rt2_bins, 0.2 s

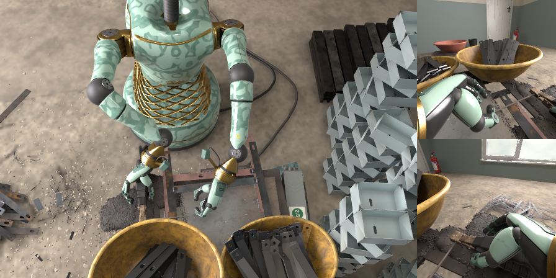R 513 -155 34, 65 7 -76, -4 -99 -12, 44, tips 13 11 104, 18 68 105, 3 67 105. L 566 -1 62, -3 -67 -74, -100 4 0, 9, tips 14 -24 90, 15 -54 92, 5 -37 62. Camera 957 -97 1184, -47 13 -87, 17 98 6

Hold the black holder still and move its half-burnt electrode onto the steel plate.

0 128 128 123 128 128 128 114 128 128 128 128 128 128 128 128 128 128 128 128 128 128 128 228 128 128 128 128 128 128 128 128 128
